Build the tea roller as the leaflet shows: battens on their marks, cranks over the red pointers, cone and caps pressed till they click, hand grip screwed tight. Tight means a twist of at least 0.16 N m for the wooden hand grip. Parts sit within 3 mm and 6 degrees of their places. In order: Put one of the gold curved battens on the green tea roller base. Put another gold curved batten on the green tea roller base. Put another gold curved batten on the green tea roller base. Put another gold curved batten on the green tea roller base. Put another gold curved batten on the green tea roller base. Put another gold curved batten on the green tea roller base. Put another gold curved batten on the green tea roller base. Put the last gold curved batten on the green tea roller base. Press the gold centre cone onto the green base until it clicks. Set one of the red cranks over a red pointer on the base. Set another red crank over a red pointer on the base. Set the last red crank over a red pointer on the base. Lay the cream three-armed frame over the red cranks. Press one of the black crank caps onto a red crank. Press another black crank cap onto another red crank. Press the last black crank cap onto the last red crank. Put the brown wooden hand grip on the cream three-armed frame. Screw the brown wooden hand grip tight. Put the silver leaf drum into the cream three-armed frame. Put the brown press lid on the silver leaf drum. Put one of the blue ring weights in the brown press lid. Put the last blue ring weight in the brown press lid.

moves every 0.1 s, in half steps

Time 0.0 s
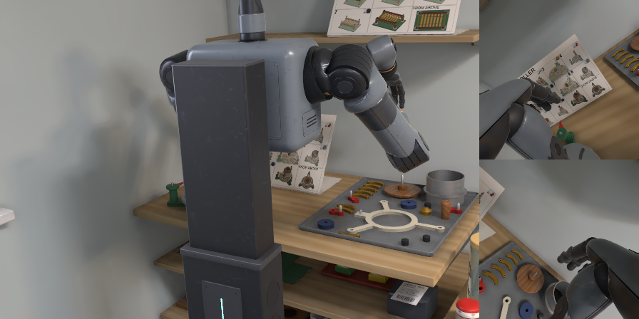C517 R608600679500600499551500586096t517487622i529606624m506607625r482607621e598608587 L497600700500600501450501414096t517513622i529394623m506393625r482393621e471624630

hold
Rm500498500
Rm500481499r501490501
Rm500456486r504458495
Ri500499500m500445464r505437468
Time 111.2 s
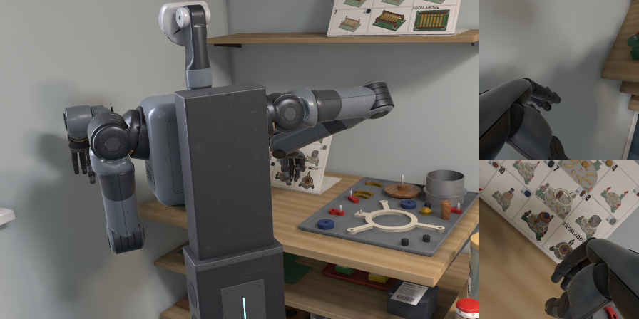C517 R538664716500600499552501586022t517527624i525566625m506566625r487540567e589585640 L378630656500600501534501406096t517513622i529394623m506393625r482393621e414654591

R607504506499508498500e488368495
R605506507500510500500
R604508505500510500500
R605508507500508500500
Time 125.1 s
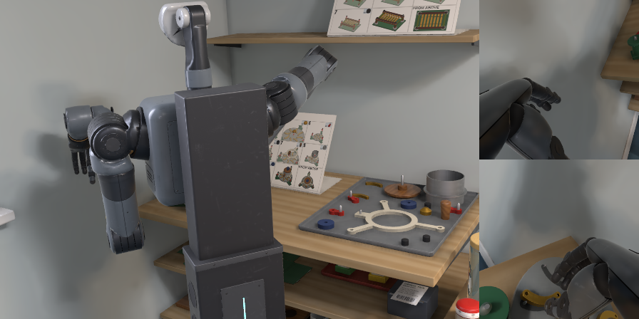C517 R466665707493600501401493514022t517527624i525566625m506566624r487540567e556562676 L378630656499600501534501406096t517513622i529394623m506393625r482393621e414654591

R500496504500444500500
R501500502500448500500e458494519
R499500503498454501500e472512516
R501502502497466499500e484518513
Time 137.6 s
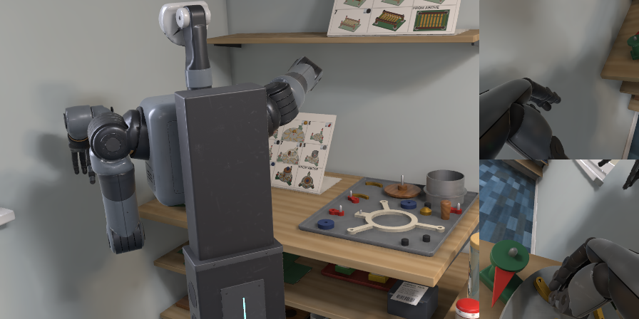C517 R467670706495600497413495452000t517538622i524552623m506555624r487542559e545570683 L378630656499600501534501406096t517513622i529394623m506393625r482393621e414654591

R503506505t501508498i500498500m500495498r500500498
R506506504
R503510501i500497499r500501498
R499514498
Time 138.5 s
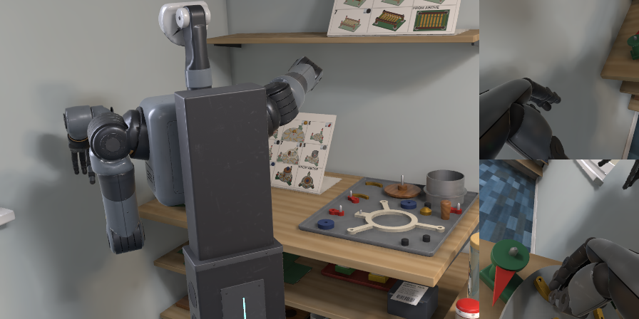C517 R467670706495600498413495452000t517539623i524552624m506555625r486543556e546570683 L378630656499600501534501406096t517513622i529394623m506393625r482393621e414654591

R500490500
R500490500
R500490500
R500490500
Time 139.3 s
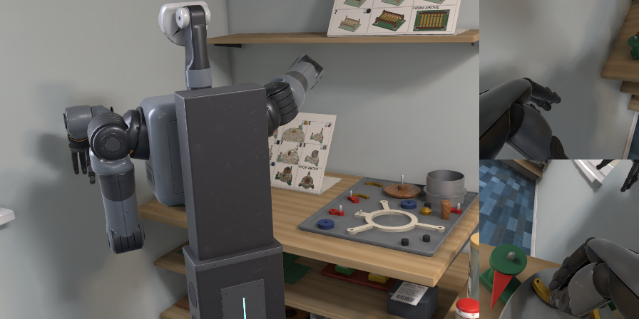C517 R467667706495600497413495452000t517539623i524551623m506555625r486543556e546569682 L378630656499600501534501406096t517513622i529394623m506393625r482393621e414654591

Rm500495497
Rt501502499i500502500m500499498r500499502
Rt500495500i501509501m500505499r500497506
Rt500489501i501511501m500510500r500499507
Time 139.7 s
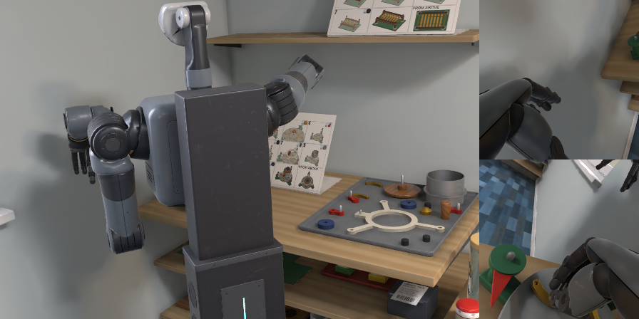C517 R467667706495600497413495452003t517538622i524556624m506558624r487541560e546569682 L378630656499600501534501406096t517513622i529394623m506393625r482393621e414654591

Rt500489501i501512501r500499508
hold
Rr500499503
hold
R500498500
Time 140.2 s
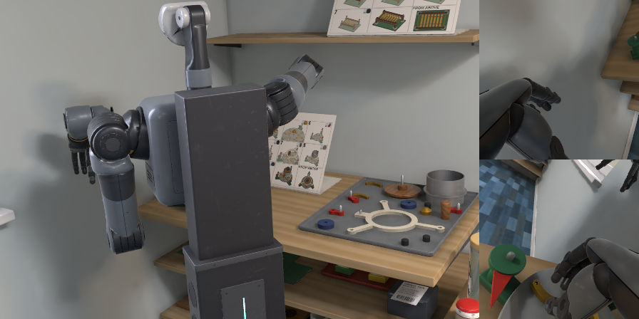C517 R467667706495600497413495452021t517528623i525566624m506566625r487540567e546569682 L378630656499600501534501406096t517513622i529394623m506393625r482393621e414654591

R499488503
R500476504
R497478511500502500500
R496486518
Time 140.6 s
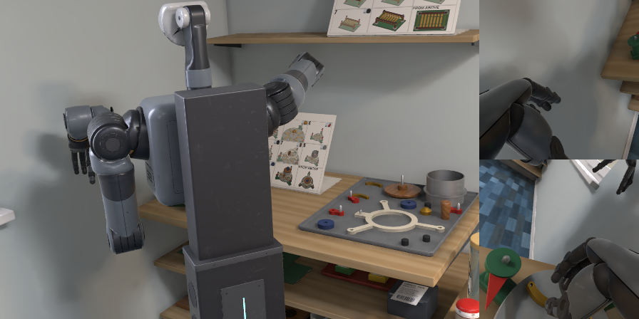C517 R467664707495600497412495452021t517528623i525566624m506566625r487540567e547567682 L378630656499600501534501406096t517513622i529394623m506393625r482393621e414654591

R496492513
hold
hold
hold
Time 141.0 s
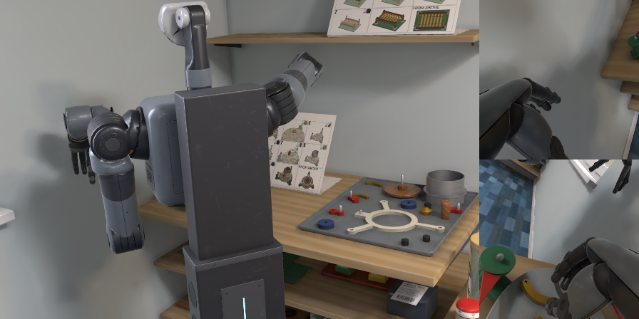C517 R466663709495600497412495453021t517528623i525566624m506566625r487540567e546567682 L378630656499600501534501406096t517513622i529394623m506393625r482393621e414654591

R511490499
R526480498500496500500
R548476498500486500500
R570478496500474500500e534494483
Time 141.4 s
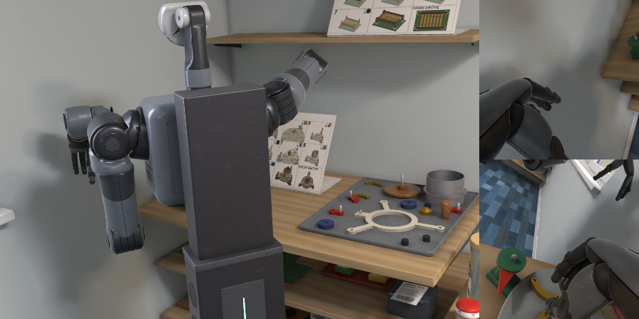C517 R474658709496600497416495446021t517528623i525566624m506566625r487540567e550564680 L378630656500600501534501406096t517513622i529394623m506393625r482393621e414654591

R588480496500460500500e536500482
R600484494500450500500e534506483
R606486495500444500500
R606488497498442501500
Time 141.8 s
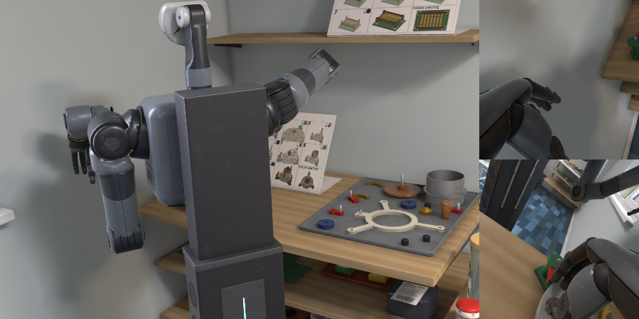C517 R496655708496600497442495419021t517528623i525566624m506566625r487540567e557565676 L378630656500600501534501406096t517513622i529394623m506393625r482393621e414653591

R605492498497440499500
R601494500499440498500
R598494502500440500500
R594496504500440500500e512502492
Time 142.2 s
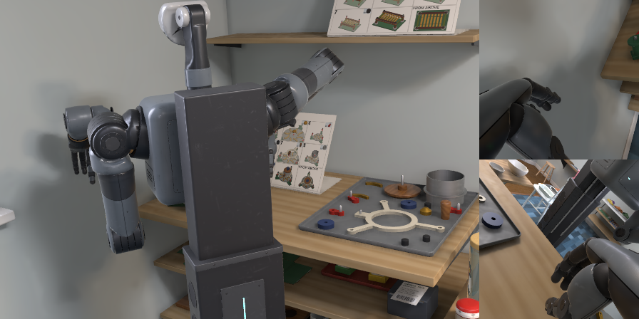C517 R518653708498600496483495402021t517528623i525566624m506566625r487540567e560564674 L378630656500600501534501406096t517513622i529394623m506393625r482393621e414653591

R592496504499440498500
R592498504499440498500
R590498508499438498500
R588500509499438498500
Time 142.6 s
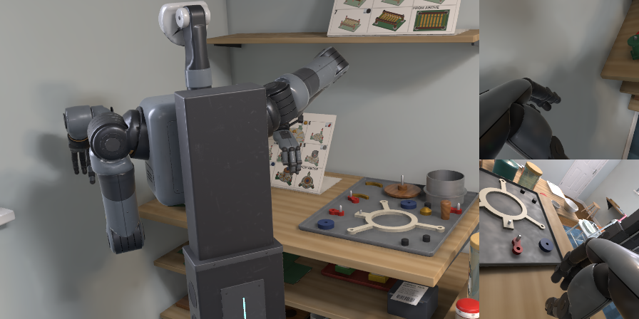C517 R538653709501600495528495404021t517528623i525566624m506566625r487540567e563563671 L378630656499600501534501406096t517513622i529394623m506393625r482393621e414654591

R584502511500440500500
R583504513500440500500
R582504514500440500500
R582504516502440499500
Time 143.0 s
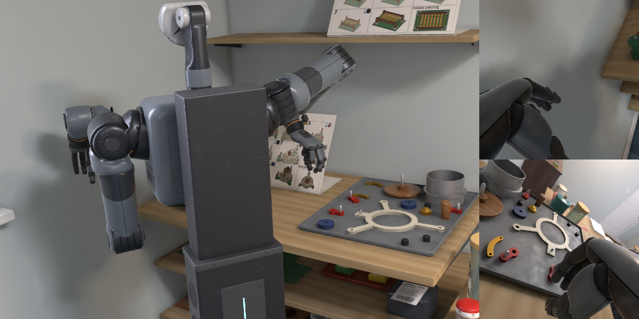C517 R556654712503600496567495426021t517528623i525566624m506566625r487540567e568561667 L378630656500600501534501406096t517513622i529394623m506393625r482393621e414654591

R582506519502440499500
R579506522500440500500
R577508523500440500500
R578510525502440499500
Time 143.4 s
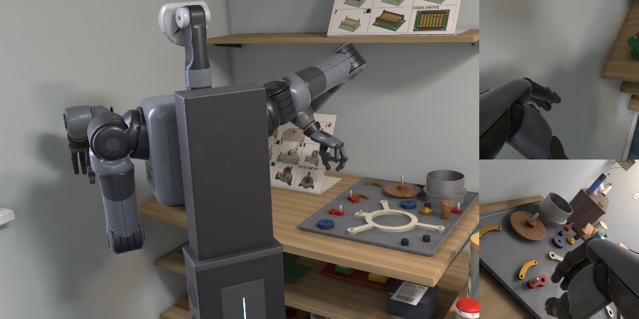C517 R574655717504600498593495462021t517528623i525566624m506566625r487540567e574560660 L378630656500600501534501406096t517513622i529394623m506393625r482393621e414654591

R579512527502440499500
R578512530503438501500
R577514532501438502500
R577516537502440499500
